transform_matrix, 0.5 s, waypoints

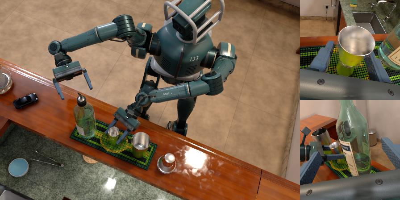R 480 -394 1262, 75 63 -17, 65 -76 1, 110. L 575 -214 1117, 78 -43 -46, -49 -87 -1, 57. Base. Camera 1052 -78 2335, -50 -1 -87, -21 97 11
right matrix: 0.126 0.645 0.753 0.480 0.118 -0.764 0.635 -0.394 0.985 0.009 -0.173 1.262; gripper: 0.110
left matrix: 0.402 -0.486 0.776 0.575 -0.232 -0.874 -0.427 -0.214 0.886 -0.008 -0.464 1.117; gripper: 0.057
base: 0.000 0.000 0.000

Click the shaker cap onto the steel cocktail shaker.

right matrix: 0.126 0.645 0.753 0.480 0.118 -0.764 0.635 -0.394 0.985 0.009 -0.172 1.262
left matrix: 0.403 -0.485 0.776 0.567 -0.233 -0.874 -0.426 -0.210 0.885 -0.010 -0.465 1.122; gripper: 0.060
